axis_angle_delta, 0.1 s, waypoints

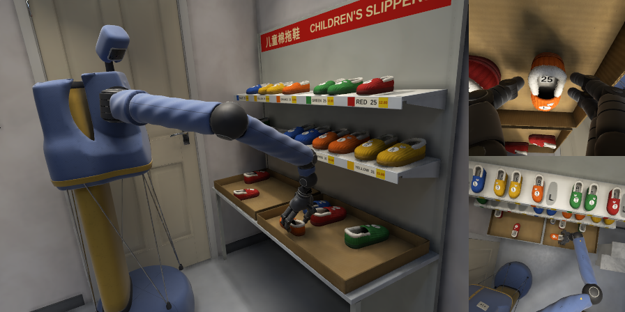R 767 -452 53, -5 35 -94, -99 -12 1, 81, tips 0 -52 176, 15 51 178, -15 51 178. Base. Camera 171 -1548 729, 27 93 -26, 95 -31 -9

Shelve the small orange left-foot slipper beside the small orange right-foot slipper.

position: 0.0 0.0 0.5; rotation: -0.99 -0.10 0.00 12.9; gripper: 8.1; thumb: 0.0 -0.1 0.0; index: 0.0 0.0 0.0; middle: 0.0 0.1 0.0
base: 0.0 0.0 0.0
